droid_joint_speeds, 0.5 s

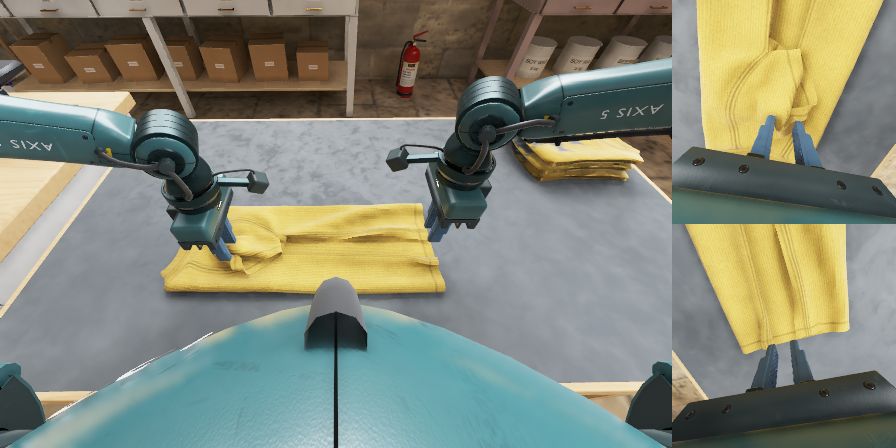R joints 111 44 -118 120 -83 71 -18, 384 -166 911, 0 0 -100, 100 0 0, 18. L joints 110 48 -123 124 -88 68 -18, 367 191 883, 0 0 -100, -100 -1 0, 26. Torso joints 360. Base. Head 0 52. Camera 105 0 1281, 62 0 -79, 0 -100 0

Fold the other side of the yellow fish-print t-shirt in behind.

[0.00, 0.00, 0.00, 0.00, 0.00, 0.00, 0.00, 0.83, 0.00, 0.00, 0.00, 0.00, 0.00, 0.00, 0.00, 0.89, 0.000, 0.000, 0.000, 0.000, 0.00, 0.00]
